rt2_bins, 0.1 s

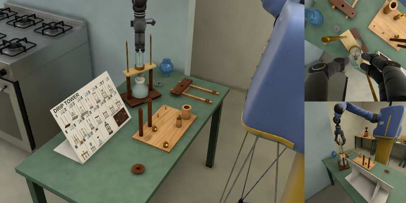R 849 -276 338, -1 2 -100, -46 89 2, 28, tips 0 -26 176, 15 25 178, -15 24 178. Base. Camera 11 1191 1136, 38 -73 -57, -89 -46 0

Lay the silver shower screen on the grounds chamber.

0 128 128 133 128 128 128 208 128 128 128 128 128 128 128 128 128 128 128 128
